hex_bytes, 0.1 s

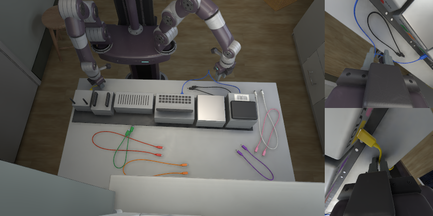R -386 1126 655, -1 100 6, -70 -5 71, 11. L 293 1022 641, 0 100 0, -89 0 -45, 28. Base. Camera 1139, -2 91 41, 100 2 0

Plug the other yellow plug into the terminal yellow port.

79B79B7F67F9807832E00800800800800800800B30800800800
